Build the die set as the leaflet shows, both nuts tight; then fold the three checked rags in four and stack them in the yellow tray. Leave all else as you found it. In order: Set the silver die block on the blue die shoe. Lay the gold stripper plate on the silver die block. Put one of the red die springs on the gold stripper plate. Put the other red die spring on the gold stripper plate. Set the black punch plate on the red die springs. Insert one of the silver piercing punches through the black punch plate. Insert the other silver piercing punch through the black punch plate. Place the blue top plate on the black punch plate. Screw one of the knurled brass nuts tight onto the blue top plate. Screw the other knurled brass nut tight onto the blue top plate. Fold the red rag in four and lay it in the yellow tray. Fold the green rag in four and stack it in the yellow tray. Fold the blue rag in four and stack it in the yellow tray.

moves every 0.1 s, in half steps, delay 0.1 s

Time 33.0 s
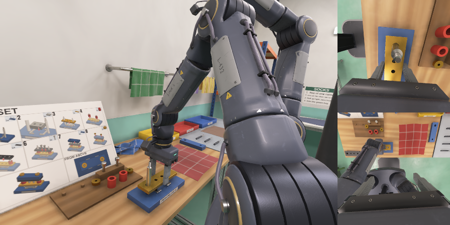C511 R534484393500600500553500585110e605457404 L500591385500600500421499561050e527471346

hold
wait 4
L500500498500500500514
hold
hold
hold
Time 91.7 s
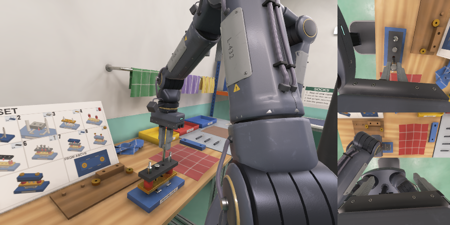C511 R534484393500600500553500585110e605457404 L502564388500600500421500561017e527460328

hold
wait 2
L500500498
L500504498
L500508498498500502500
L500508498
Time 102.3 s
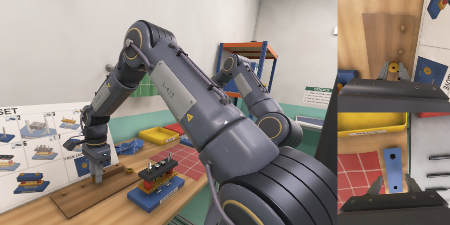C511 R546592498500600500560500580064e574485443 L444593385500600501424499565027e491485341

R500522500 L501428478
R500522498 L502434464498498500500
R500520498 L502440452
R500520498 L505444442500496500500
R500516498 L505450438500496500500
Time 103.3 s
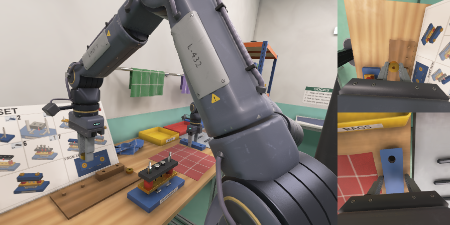C511 R546601499499600500560500580061e572489446 L446562360500600500421500562027e501465319

L501482476500498500500
L501490488
hold
hold
hold
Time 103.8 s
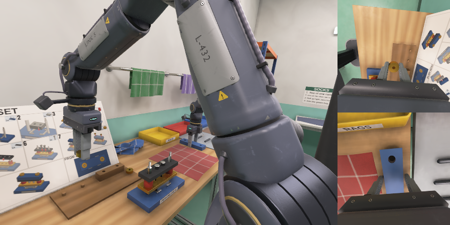C511 R546601499499600500560500580061e572489446 L446560357500600500421500561027e502464316

R502498498500502500460
R502498498500502500460
R500498498500500500460
R500498498500500500460
R500498498502500500490
R500498498502500500490
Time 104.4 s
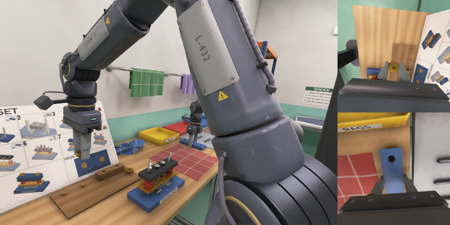C511 R546601499500600500561500579050e572489446 L446560357500600500421500561027e502464316

R500498498500500500490
hold
hold
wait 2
R500478498
R500456498
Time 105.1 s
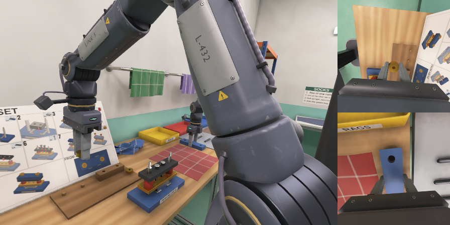C511 R546601498500600500561500579050e572489446 L446560357500600500421500561027e502464316

R498430496502498500500
R497412490500494500500
R491404478500486500500
R486404463500478500500
R482406455500472500500
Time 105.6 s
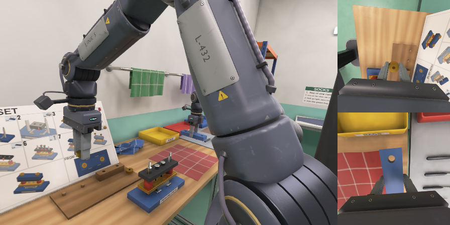C511 R544581495500600501555500584050e577477437 L446560357500600500421500561027e502464316

R479408449500468500500
R475416441500466500500
R471428432500466500500
R468442420500464500500
R466458412498464500500
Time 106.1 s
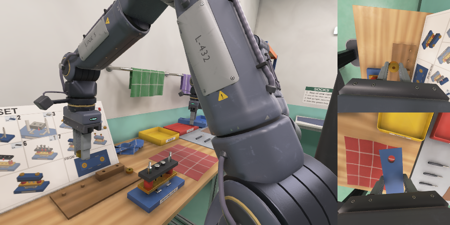C511 R538560480499600501526499596050e584465424 L446560357500600500421500561027e502464316

R464474410498464500500
R463486408500466500500
R461494402500466500500
R463496404500468500500
R463498402500466500500
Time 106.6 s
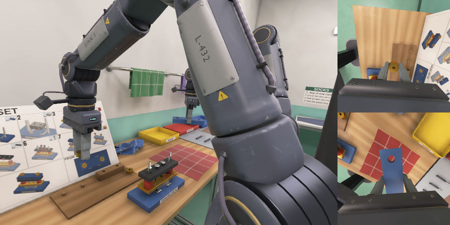C511 R528556455500600500494500600050e587461416 L446560357500600500421500561027e502464316

R465498404500468500500
R465498404498468500500
R463498402498466500500
R463498402500466500500
R463496404500468500500
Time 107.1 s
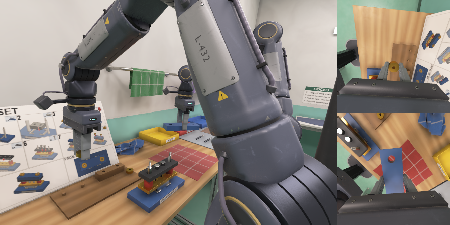C511 R518556429500600500463500593050e584460413 L446560357500600500421500561027e502464316

R463498402500466500500
R465498404498468500500
R463498402498466500500
R463498404500468500500
R463500402500466500500
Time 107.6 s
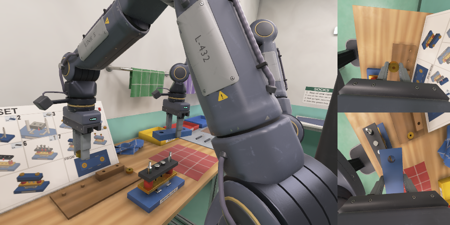C511 R507557403501600500436500577050e574460411 L446560357500600500421500561027e502464316

R467504408500468502500
R475522431498476502500 L502498498
R486538457498486500500
R495540482500494500500
R500530496
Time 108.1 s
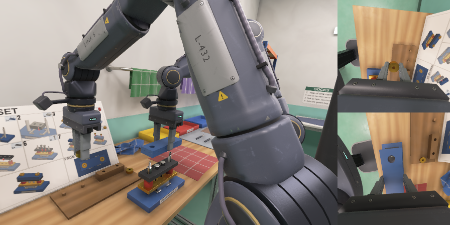C511 R500563385501600499421501561050e562463408 L446560357500600500421500561027e502464316

R502514500
R502502500
hold
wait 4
R502498500
R504498502
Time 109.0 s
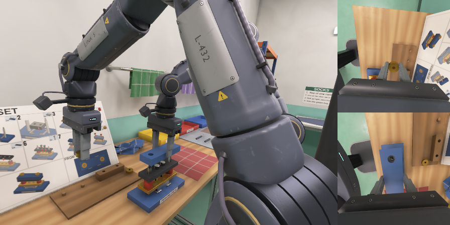C511 R500566385500600500421500561050e560464408 L446560357500600500421500561027e502464316

hold
R502496500
hold
hold
R502500500
R500502500
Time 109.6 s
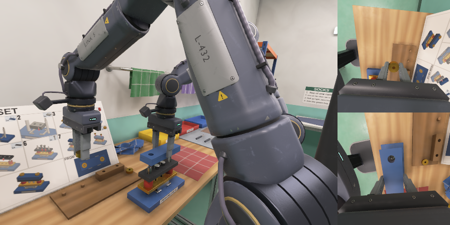C511 R500567385500600500421500561050e560464409 L446560357500600500421500561027e502464316

R500504500
R500504500
R502506500
R502506500
R502506498
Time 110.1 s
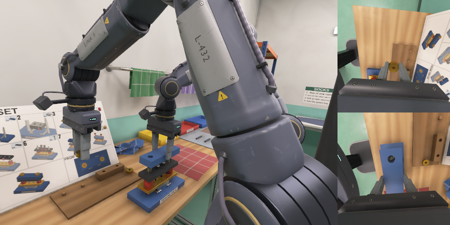C511 R500569385500600500421500561050e559464409 L446560357500600500421500561027e502464316

R502504498
R502504500
R502504500
R502504500
R502504498
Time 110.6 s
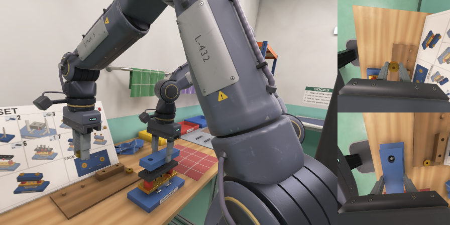C511 R500571385500600500421500561050e558465409 L446560357500600500421500561027e502464316

R502506498
R502504500
R502504500
R502506498
R502506498
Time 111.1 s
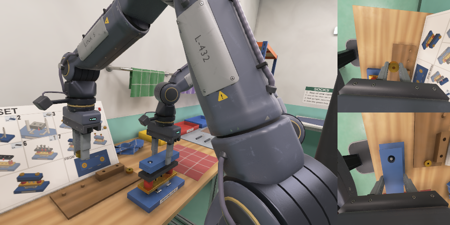C511 R500574385500600500421500561050e556466409 L446560357500600500421500561027e502464316

R502504500
R502504500
R502504498
R502504498
R502504500
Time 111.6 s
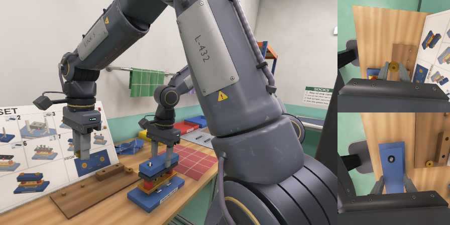C511 R500576385500600500421500561050e555466409 L446560357500600500421500561027e502464316

R502506500
R502506498
R502504498
R502506498
R502508498
R502496500
hold
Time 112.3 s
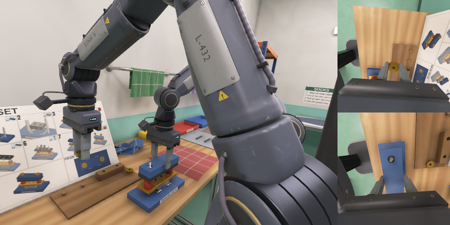C511 R500577385500600500421500561050e554467409 L446560357500600500421500561027e502464316

hold
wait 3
R502500498500500500514
hold
hold
hold
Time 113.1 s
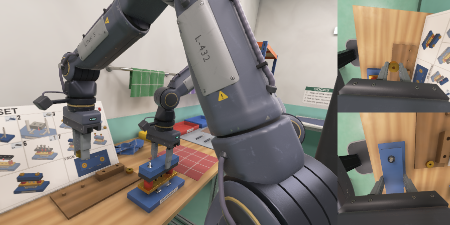C511 R500577385500600500421500561050e554467409 L446560357500600500421500561027e502464316

hold
hold
R502498500
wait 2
R502478500
R502456500
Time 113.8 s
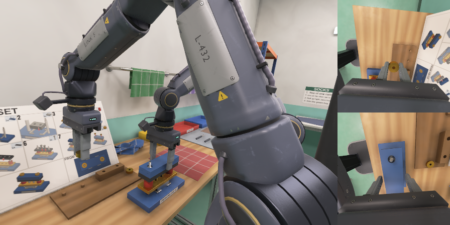C511 R500576385500600500421500561064e555466409 L446560357500600500421500561027e502464316

R506434504500502500500
R511424511500508500500
R523434529500522500500
R536454546500532500497
R541470556500538500500
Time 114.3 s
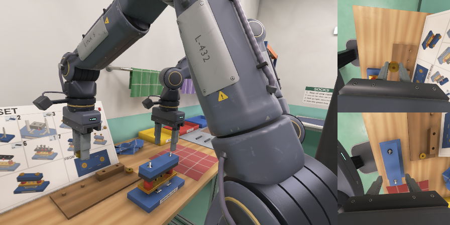C511 R505559393500600500433500574062e570461409 L446560357500600500421500561027e502464316

R541480558500538500500
R541486556500538500500
R541488556500540498497
R539486554500538498500
R541486554500538500500
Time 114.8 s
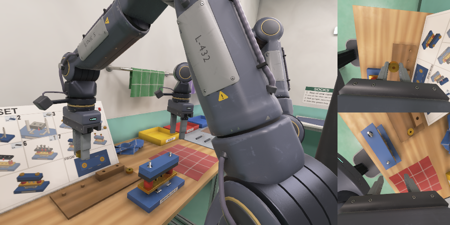C511 R515555407500600499461501592058e584458410 L446560357500600500421500561027e502464316

R541486554500538500500
R541486554500538500500
R539486554502538500500
R539486554502538498496
R541486554500538498500
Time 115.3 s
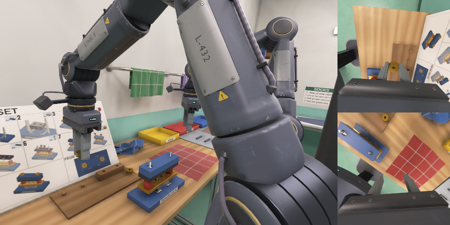C511 R526552422500600500496500600058e595458408 L446560357500600500421500561027e502464316

R541486554500538500495
R541484556500538500500
R539484554500536500500
R539486554500538500500
R537486552502538500500
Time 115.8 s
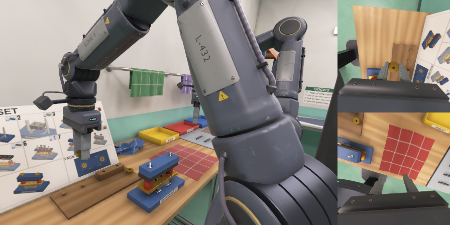C511 R536548438499600499532501595053e601457406 L446560357500600500421500561027e502464316

R536488546502532498497
R530490540500526498500
R521492529500520500500
R515494519502514500500
hold
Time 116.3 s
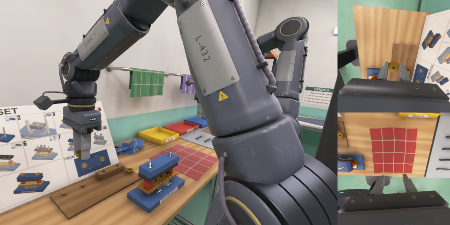C511 R543546447500600500553501585050e603457406 L446560357500600500421500561027e502464316

R504498500500502500500
hold
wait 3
R500498496
hold
hold
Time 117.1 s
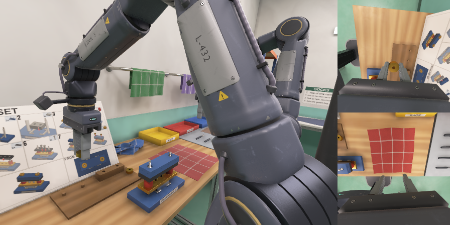C511 R543545448500600500553501585050e603457406 L446560357500600500421500561027e502464316

hold
L516498503
L532498510
L545496514
L557496519
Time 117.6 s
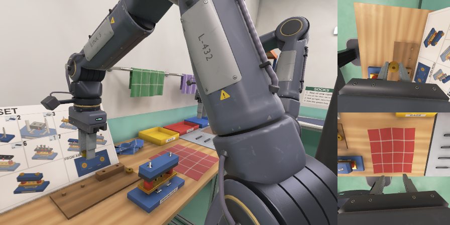C511 R543545448500600500553501585050e603457406 L452560359500600500421500561027e505462316

L567496521
L571496524
L571498526
L573498526
L575496524
